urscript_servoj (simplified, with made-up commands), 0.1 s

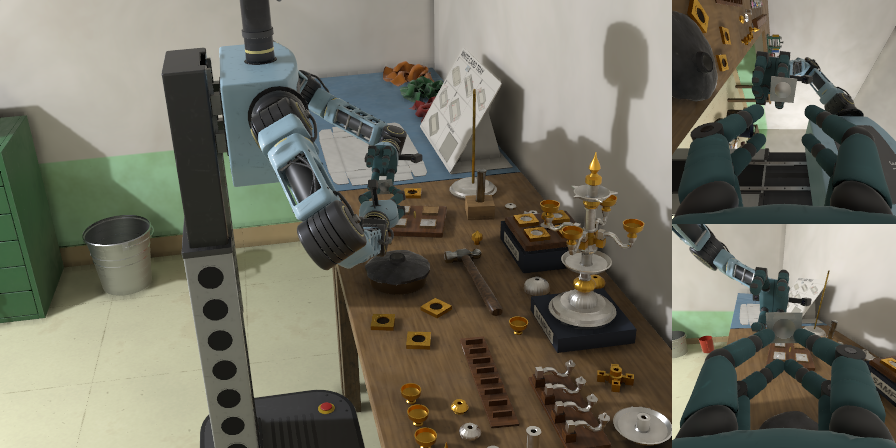R joints 26 70 -84 129 36 22 83, 301 -29 185, 33 94 -4, 94 -32 11, 19, tips 19 -17 130, 19 18 130, -19 7 127, -19 -7 127. L joints 28 58 -62 107 151 -64 72, 301 54 209, -34 -94 0, 0 0 100, 42, tips 18 29 131, 19 -29 131, -19 -29 131, -19 29 131. Torso joints 723. Base. Camera 9 -1685 967, 9 89 -45, 99 -14 -6
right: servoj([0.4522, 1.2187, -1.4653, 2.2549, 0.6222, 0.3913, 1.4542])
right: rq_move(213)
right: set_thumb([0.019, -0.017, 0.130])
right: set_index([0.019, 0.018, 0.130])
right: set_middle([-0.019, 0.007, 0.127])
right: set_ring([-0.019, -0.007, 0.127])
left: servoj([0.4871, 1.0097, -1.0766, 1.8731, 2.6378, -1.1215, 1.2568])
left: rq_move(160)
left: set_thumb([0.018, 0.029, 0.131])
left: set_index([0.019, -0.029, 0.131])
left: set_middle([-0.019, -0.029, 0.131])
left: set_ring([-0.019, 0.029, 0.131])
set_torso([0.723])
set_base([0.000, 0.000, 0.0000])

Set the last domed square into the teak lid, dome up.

right: servoj([0.3888, 1.1435, -1.4373, 2.2365, 0.7050, 0.3938, 1.4217])
right: rq_move(246)
right: set_thumb([0.019, -0.009, 0.127])
right: set_index([0.019, 0.005, 0.126])
right: set_middle([-0.019, 0.004, 0.126])
right: set_ring([-0.019, -0.004, 0.126])
left: rq_move(159)
set_base([0.000, 0.000, -0.0001])
